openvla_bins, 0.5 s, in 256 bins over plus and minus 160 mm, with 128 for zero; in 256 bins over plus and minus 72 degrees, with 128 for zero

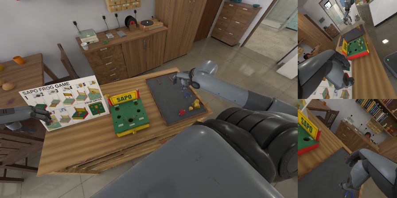R 191 -85 688, -1 58 82, -51 -71 49, 58, tips 17 9 123, 27 83 125, 6 84 124, -13 40 66. L -469 115 459, 1 60 80, -73 56 -40, 35, tips 17 -21 123, 26 -72 125, 6 -73 124, -15 -73 121. Base. Head -33 54. Camera 1597, 0 -59 -81

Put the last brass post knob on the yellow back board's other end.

196 200 166 129 125 124 156 128 128 128 128 128 128 128 128 128 128 128 128 128 128 128 128 128 128 93 128 128 128 128 128 128 128 128 128 128 128 128 128 128 128 128 128
